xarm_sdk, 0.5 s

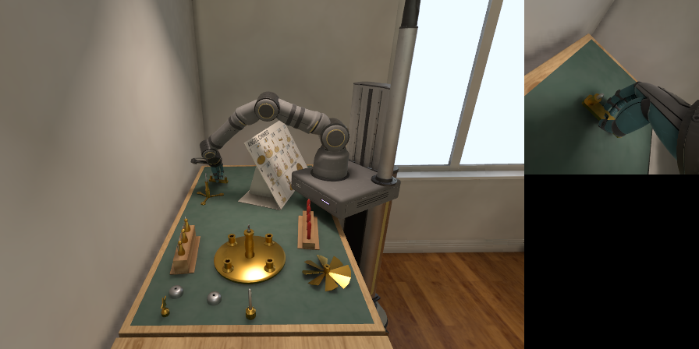R 367 -406 831, -2 -1 -100, -69 -72 2, 15, tips 13 25 104, 20 52 105, 5 52 105. Base. Camera 831 808 1414, -46 -79 -40, -86 50 -1
arm.set_servo_cartesian([367.0, -406.0, 830.8, 178.9, 0.1, -44.0])
arm.set_gripper_position(158)
arm.move_thumb(12.6, 24.7, 103.9)
arm.move_index(20.5, 52.2, 104.7)
arm.move_middle(5.3, 52.4, 105.1)
base.move(0.0, 0.0, 0.0)

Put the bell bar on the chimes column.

arm.set_servo_cartesian([368.8, -402.1, 879.5, 178.9, 0.1, -36.1])
arm.set_gripper_position(4)
arm.move_thumb(14.3, 39.4, 99.1)
arm.move_index(19.2, 45.2, 102.2)
arm.move_middle(4.9, 44.9, 101.9)
base.move(0.2, 0.0, 0.0)
